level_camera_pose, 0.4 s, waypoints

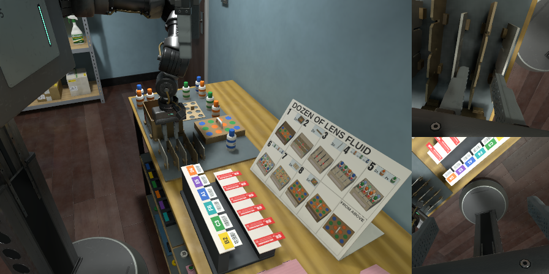R -29 168 554, 0 100 0, -9 0 -100, 110. L -126 616 881, 0 100 0, -93 0 -37, 30. Base. Camera 730, 0 58 82, 100 -1 0
R493542389500600500491500400110 L468654470500600500407500463030 B500500500

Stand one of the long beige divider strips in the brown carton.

L469670470500600500407500463016
